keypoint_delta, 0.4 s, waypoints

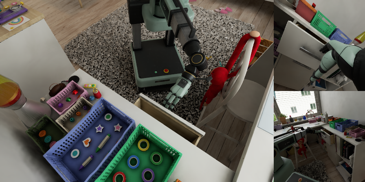R 157 652 330, -26 93 -27, -62 -37 -69, 96, tips 15 -12 123, 21 104 125, 4 105 125, -13 107 122. Camera 763, -4 84 53, 100 4 0

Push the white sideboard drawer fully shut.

R460500447499499500501499499t500500500i500507498m500503499
